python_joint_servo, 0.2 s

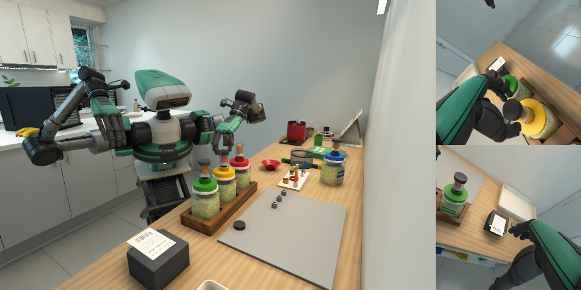R joints 101 64 -32 120 -88 109 -144, 424 -241 319, 1 -1 -100, 96 27 0, 96, tips 15 -12 123, 21 106 124, 4 106 125, -13 107 122, -28 104 102. L joints 132 59 -91 106 124 -72 -23, 480 132 240, 1 0 -100, -30 95 0, 48, tips 15 -15 124, 24 -79 125, 6 -79 125, -10 -40 62, -21 -39 57. Torso joints 146. Base. Camera 1198 -263 491, -86 44 -27, 46 89 -1
right.servo_j([1.761, 1.111, -0.558, 2.096, -1.544, 1.909, -2.509])
right.gripper.move(0.096)
right.move_thumb(0.015, -0.012, 0.123)
right.move_index(0.021, 0.106, 0.124)
right.move_middle(0.004, 0.106, 0.125)
right.move_ring(-0.013, 0.107, 0.122)
right.move_little(-0.028, 0.104, 0.102)
left.servo_j([2.296, 1.028, -1.589, 1.852, 2.158, -1.263, -0.400])
left.gripper.move(0.048)
left.move_thumb(0.015, -0.015, 0.124)
left.move_index(0.024, -0.079, 0.125)
left.move_middle(0.006, -0.079, 0.125)
left.move_ring(-0.010, -0.040, 0.062)
left.move_little(-0.021, -0.039, 0.057)
torso.move(0.146)
base.move(0.000, 0.000, 0.000)

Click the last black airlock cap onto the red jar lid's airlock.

left.servo_j([2.311, 1.006, -1.567, 1.813, 2.173, -1.298, -0.397])
left.gripper.move(0.052)
left.move_thumb(0.015, -0.012, 0.124)
left.move_index(0.024, -0.081, 0.125)
left.move_middle(0.006, -0.081, 0.125)
left.move_ring(-0.010, -0.040, 0.064)
left.move_little(-0.021, -0.039, 0.058)
